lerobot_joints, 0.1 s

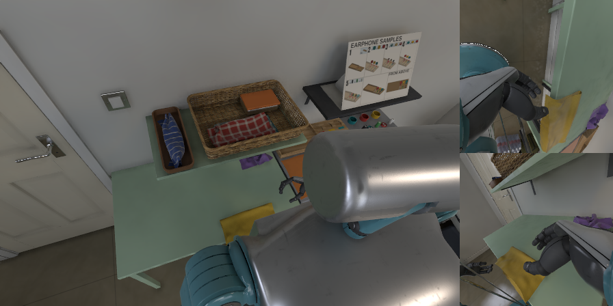R joints 0 40 -28 76 122 -53 -41, 300 -183 155, -35 79 -50, 91 41 1, 42, tips 15 19 124, 21 75 126, 4 75 125. L joints -18 22 -51 55 41 33 138, 174 147 1, 75 -66 -1, -17 -20 97, 33, tips 15 -23 125, 21 -71 125, 4 -71 126. Torso joints 479. Base. Camera -12 260 1095, 53 -24 -81, -33 -94 6
{"right_j1.pos": -0.1, "right_j2.pos": 39.7, "right_j3.pos": -28.2, "right_j4.pos": 76.3, "right_j5.pos": 121.6, "right_j6.pos": -52.9, "right_j7.pos": -40.6, "right_grip.pos": 44, "right_thumb_x.pos": 14.6, "right_thumb_y.pos": 18.5, "right_thumb_z.pos": 124.0, "right_index_x.pos": 21.1, "right_index_y.pos": 75.5, "right_index_z.pos": 125.6, "right_middle_x.pos": 3.6, "right_middle_y.pos": 75.4, "right_middle_z.pos": 125.4, "left_j1.pos": -17.5, "left_j2.pos": 21.8, "left_j3.pos": -51.5, "left_j4.pos": 55.2, "left_j5.pos": 41.1, "left_j6.pos": 32.6, "left_j7.pos": 137.8, "left_grip.pos": 34, "left_thumb_x.pos": 14.8, "left_thumb_y.pos": -23.0, "left_thumb_z.pos": 124.6, "left_index_x.pos": 20.7, "left_index_y.pos": -70.7, "left_index_z.pos": 125.4, "left_middle_x.pos": 4.0, "left_middle_y.pos": -71.0, "left_middle_z.pos": 125.7, "t1.pos": 478.6, "forward.pos": 0.0, "left.pos": 0.0, "turn_left.pos": 0.0}

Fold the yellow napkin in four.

{"right_j1.pos": -1.5, "right_j2.pos": 38.1, "right_j3.pos": -25.9, "right_j4.pos": 74.5, "right_j5.pos": 125.0, "right_j6.pos": -53.5, "right_j7.pos": -40.8, "right_grip.pos": 45, "right_thumb_x.pos": 14.7, "right_thumb_y.pos": 18.2, "right_thumb_z.pos": 124.0, "right_index_x.pos": 21.1, "right_index_y.pos": 76.0, "right_index_z.pos": 125.6, "right_middle_x.pos": 3.6, "right_middle_y.pos": 76.4, "right_middle_z.pos": 125.4, "left_j1.pos": -18.1, "left_j2.pos": 20.0, "left_j3.pos": -50.7, "left_j4.pos": 54.6, "left_j5.pos": 43.7, "left_j6.pos": 32.9, "left_j7.pos": 141.6, "left_grip.pos": 35, "left_thumb_x.pos": 14.8, "left_thumb_y.pos": -22.3, "left_thumb_z.pos": 124.6, "left_index_x.pos": 21.1, "left_index_y.pos": -70.3, "left_index_z.pos": 125.3, "left_middle_x.pos": 4.0, "left_middle_y.pos": -71.1, "left_middle_z.pos": 125.7, "t1.pos": 478.6, "forward.pos": -0.1, "left.pos": 0.0, "turn_left.pos": 0.0}
